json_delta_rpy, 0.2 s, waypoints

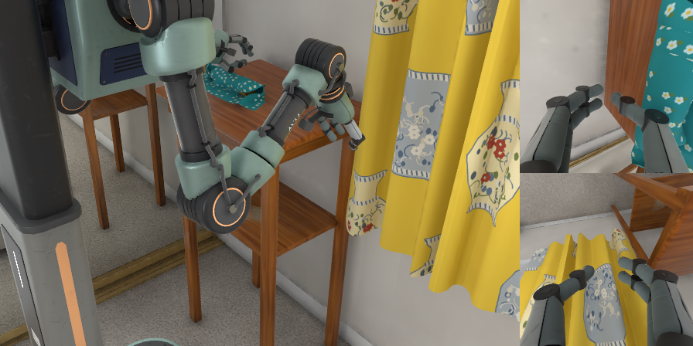R 467 -235 997, 48 12 -87, 2 99 14, 33, tips 0 -26 145, 12 25 146, -12 24 146. L 606 291 995, 89 4 -45, -45 -1 -89, 11, tips 0 15 145, 12 -13 146, -12 -13 146. Base. Camera -365 -980 1569, 54 67 -51, 78 -63 1

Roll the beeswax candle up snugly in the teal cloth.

{"right": {"position": {"x": 0.2, "y": -0.1, "z": -0.3}, "grip": 0.27, "index": {"index_x": 0.0, "index_y": 0.1, "index_z": -0.1}, "middle": {"middle_x": 0.0, "middle_y": 0.1, "middle_z": -0.1}}, "left": {"position": {"x": 1.0, "y": 0.1, "z": -4.1}, "thumb": {"thumb_x": 0.0, "thumb_y": 0.4, "thumb_z": 0.3}, "index": {"index_x": 0.0, "index_y": -0.3, "index_z": 0.1}, "middle": {"middle_x": 0.0, "middle_y": -0.3, "middle_z": 0.1}}, "base": {"forward": 0.1, "left": 0.1, "turn_left": 0.0}}
